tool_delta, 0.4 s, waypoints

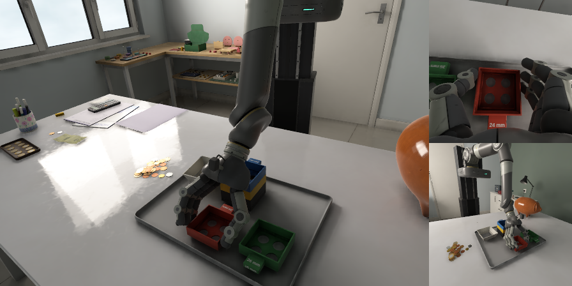R -58 476 469, -45 71 -55, -82 -7 58, 91, tips 0 -60 176, 30 51 178, 0 54 178, -30 53 178. Base. Camera 1269, -4 48 88, 100 8 0

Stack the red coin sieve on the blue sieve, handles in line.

R500500500500500500481t500529497i500484498m500480498r500481498 B501500500
